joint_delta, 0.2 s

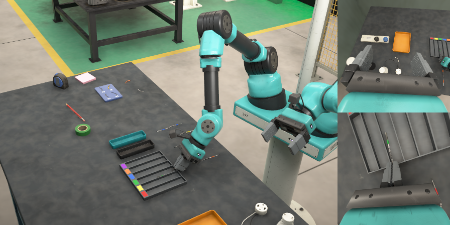R joints -16 52 109 -110 38 137, 714 -36 24, 59 -16 -79, -38 -92 -10, 1. L joints 8 13 105 135 1 9, 659 309 310, 88 -5 -47, -16 -97 -20, 94. Camera 1577 797 1066, -57 -60 -56, -73 68 2

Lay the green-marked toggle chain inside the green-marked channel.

R499492499512497485499
